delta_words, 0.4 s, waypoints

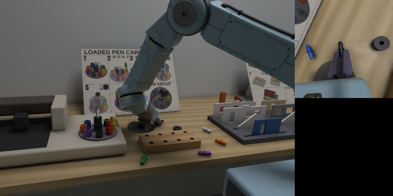R 54 343 824, 51 68 52, 72 -1 -69, 10. Camera 358, 1 29 96, 100 -4 0

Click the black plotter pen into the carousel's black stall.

R left 36 up 80 near 42 tipnear 12 cw 16 tipleft 18 close 10
